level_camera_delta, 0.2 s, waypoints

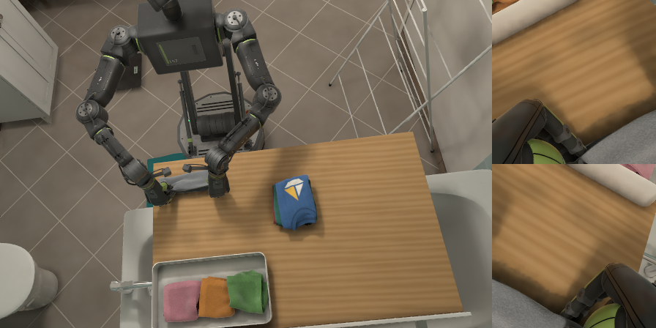R -439 1361 452, 18 88 44, 9 43 -90, 5, tips 15 32 125, 22 50 126, 7 53 127, -13 47 121, -27 49 109. L -282 1363 473, -27 88 40, -9 -43 90, 1, tips 15 -33 125, 22 -50 126, 3 -50 127, -13 -47 121, -28 -49 109. Base. Camera 2248, -10 92 38, 99 11 0

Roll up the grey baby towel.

R500496498491500499533t500485500i500525501m497522499r499528501l499529501 L500496500491500499538t500517499i499473500m501474499r499472502l499472501 B500500500
